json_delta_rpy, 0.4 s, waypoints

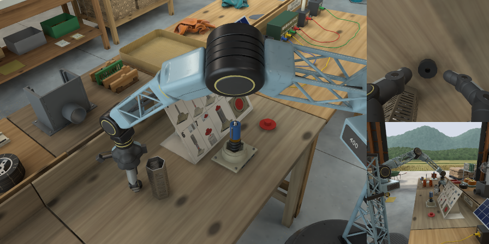R 811 -282 48, -1 0 -100, 1 -100 0, 53, tips 0 -39 175, 30 124 157, 0 37 178, -30 124 157. Base. Camera 698 495 927, -8 -76 -64, -98 18 -9

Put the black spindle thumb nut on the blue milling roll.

{"arm": {"position": {"x": 0.4, "y": 1.1, "z": -22.7}, "rotation": {"roll": 0.0, "pitch": 0.0, "yaw": 0.2}, "grip": 0.26, "thumb": {"thumb_x": 0.0, "thumb_y": 6.4, "thumb_z": 0.0}, "index": {"index_x": 0.0, "index_y": -0.6, "index_z": 0.6}, "middle": {"middle_x": 0.0, "middle_y": -6.8, "middle_z": 0.0}, "ring": {"ring_x": 0.0, "ring_y": 0.1, "ring_z": -0.1}}, "base": {"forward": 0.2, "left": 0.0, "turn_left": 0.0}}
